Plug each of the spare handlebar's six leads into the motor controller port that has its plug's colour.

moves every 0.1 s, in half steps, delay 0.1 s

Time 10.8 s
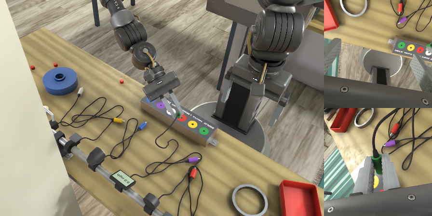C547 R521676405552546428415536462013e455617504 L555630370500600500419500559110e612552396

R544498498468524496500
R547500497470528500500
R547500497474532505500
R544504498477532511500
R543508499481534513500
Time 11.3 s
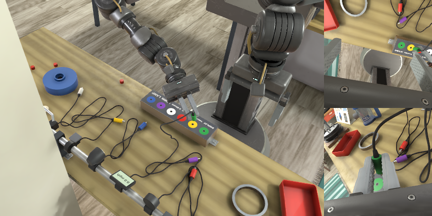C547 R533676404532525409407527474013e460640506 L555630370500600500419500559110e612552396

R540514500481534516500
R536520499484534518500
R526528499487534521500e610608482
R516530499489534522500e611592484
R507526500492530521500
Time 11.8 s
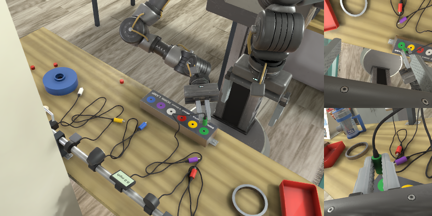C547 R541682404498514401400508503013e486671501 L555630370500600500419500559110e612552396

R503518500494524518500
R498508499495514511500
hold
hold
hold
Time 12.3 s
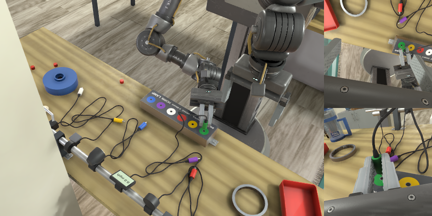C547 R541685404486510402401500514013e497678501 L555630370500600500419500559110e612552396

hold
hold
hold
R502498501
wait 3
R501504498
R501510498
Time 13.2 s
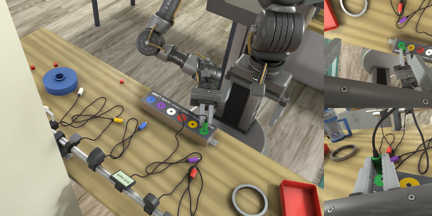C547 R541685404486510401401500514013e497678501 L555630370500600500419500559110e612552396

R500512500
R500512500
R500514500
R502518501502500501500
R502524501506500499500
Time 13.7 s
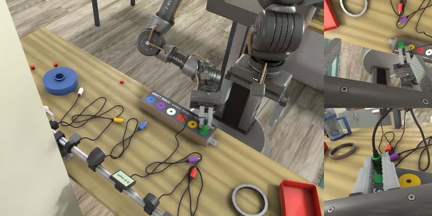C547 R541687404486509401401500514013e497679501 L555630370500600500419500559110e612552396

R500530500508500499500
R500526500
hold
hold
R500510500504500501511
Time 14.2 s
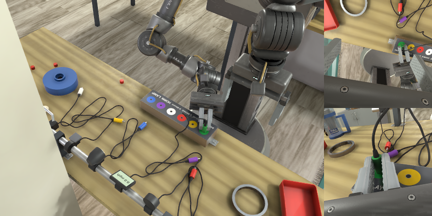C547 R542689404486510402401501514013e498680502 L555630371500600500419500559110e612552396

R500502500502500501500
hold
R500496500501498498500
R503490510503492492500
R503484517503486485500
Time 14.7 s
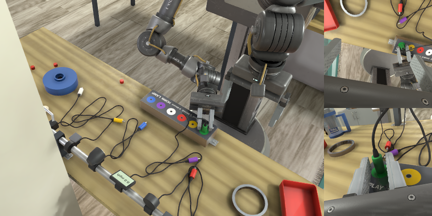C547 R542689404487511401401501513024e497680502 L555630370500600500419500559110e612552396

R503472520505478479500e430456508
R504456518508474476500e412434505
R502442514512470474500e402412498
R503434510513470475500e400392494
R502430507517470477500
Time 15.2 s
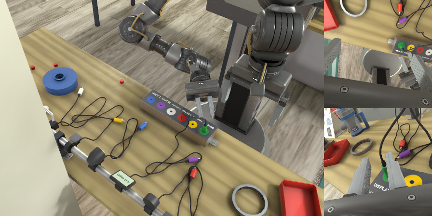C547 R542679408510518402402520493024e480667504 L555630370500600500419500559110e612552396

R500428503519470481500
R493430502522470484500
R483434503526470485500
R466446505531472488500
R449456505533476492500e463346513
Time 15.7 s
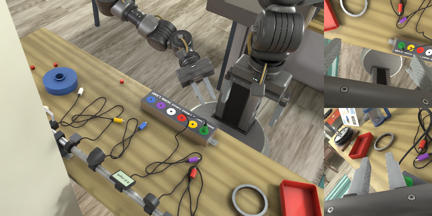C547 R539660409540533414412539474024e457623501 L555630370500600500419500559110e612552396

R438474507537480497500
R431486506539484501500
R430496508539488504500
R428500507540494507500
R431502506540500510500
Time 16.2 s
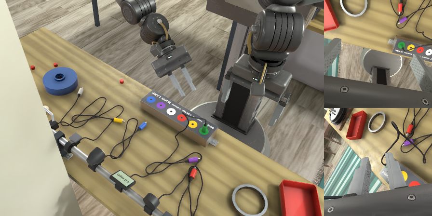C547 R524657411549556433415547476024e453601505 L555630370500600500419500559110e612552396

R431500506539504511500
R431500506538506513500
R430500508538508513500
R430504508535512513500e526446475
R431510506535514513500
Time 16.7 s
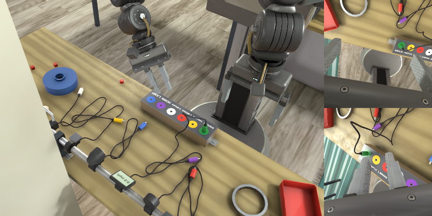C547 R506657413540579454410543496024e457586502 L555630370500600500419500559110e612552396

R438524507535516513500
R445538504535518513500
R459552505533520512500
R473562503533520512500
R489570502532522511500
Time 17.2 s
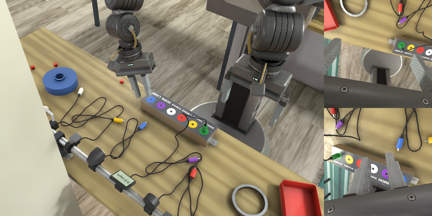C547 R491668414524594478408530525024e466581489 L555630370500600500419500559110e612552396

R497572500532522511500
R500570500531524512500
R499570502529524511500
R500564503528526508500
R499556502528526508500
